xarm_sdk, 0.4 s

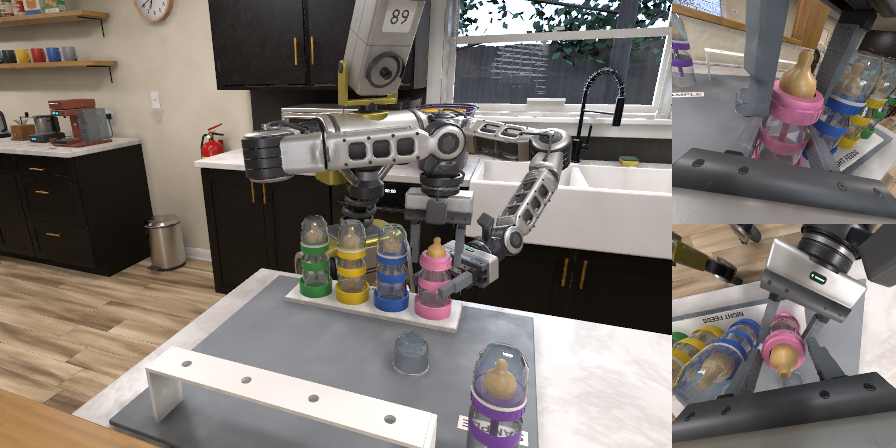R 453 -99 131, 1 0 -100, 72 70 0, 63. L 454 -107 79, 14 -97 -17, -99 -14 0, 55. Base. Camera 1025 -578 450, -85 42 -33, 45 90 -2
right.set_servo_cartesian([453.1, -99.3, 131.1, 179.8, 0.3, 134.1])
right.set_gripper_position(483)
left.set_servo_cartesian([453.6, -107.0, 78.8, -179.5, -79.9, -82.5])
left.set_gripper_position(422)
base.move(0.0, 0.0, 0.0)

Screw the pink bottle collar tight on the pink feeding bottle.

right.set_servo_cartesian([453.0, -99.1, 131.3, 180.3, 0.4, 163.0])
right.set_gripper_position(375)
left.set_servo_cartesian([453.6, -107.0, 78.9, -179.5, -79.9, -82.5])
left.set_gripper_position(377)
base.move(-0.1, -0.1, 0.0)
